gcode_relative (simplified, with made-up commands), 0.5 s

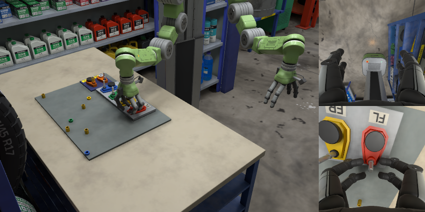R 284 -542 44, 0 0 -100, 94 33 0, 31, tips 18 -24 130, 18 23 131, -18 22 130, -18 -22 131. L 601 57 76, 0 0 -100, 0 -100 0, 126, tips 18 74 147, 18 -74 147, -18 -74 147, -18 74 147. Base. Camera 1335 -1005 826, -72 42 -55, 51 86 -1

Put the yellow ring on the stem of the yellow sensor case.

T1 G91 G1 X-0.4 Y0.4 Z17.4 A0.0 B0.0 C0.0 S31.4
T1 M100 (thumb) 0.0 1.6 0.2
